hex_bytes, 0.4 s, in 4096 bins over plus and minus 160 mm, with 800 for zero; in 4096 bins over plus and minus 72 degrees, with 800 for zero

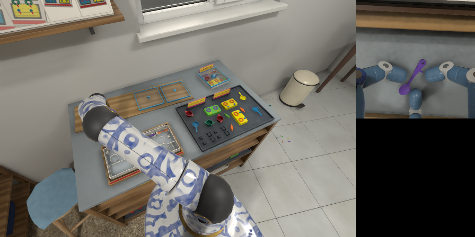R -350 782 499, -1 100 -1, -100 -1 4, 27, tips 0 -21 132, 19 11 133, -19 11 132. Base. Camera 782, 0 79 61, 100 0 0

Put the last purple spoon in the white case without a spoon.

8058007FC800800800E5880081D7FD7D17D77FE8347EA7FD800800800
